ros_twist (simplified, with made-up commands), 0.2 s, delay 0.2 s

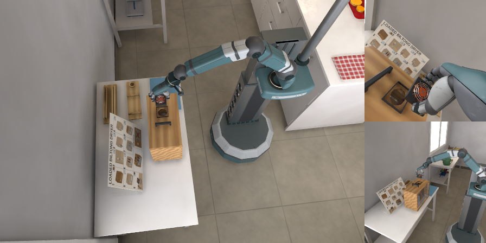R 109 -701 1133, 7 -2 -100, -4 -100 1, 55, tips 15 12 124, 21 81 126, 4 82 126. Base. Camera 813 -687 2426, -39 6 -92, 13 99 1

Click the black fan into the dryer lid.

twist: {linear: {x: 0.001, y: 0.000, z: 0.000}, angular: {x: 0.00, y: 0.00, z: 0.00}}
gripper: {position: 0.040}
thumb: {thumb_x: 0.000, thumb_y: 0.000, thumb_z: 0.000}
index: {index_x: 0.000, index_y: 0.000, index_z: 0.000}
middle: {middle_x: 0.000, middle_y: 0.000, middle_z: 0.000}
cmd_vel: {linear: {x: 0.042, y: 0.000}, angular: {z: 0.06}}
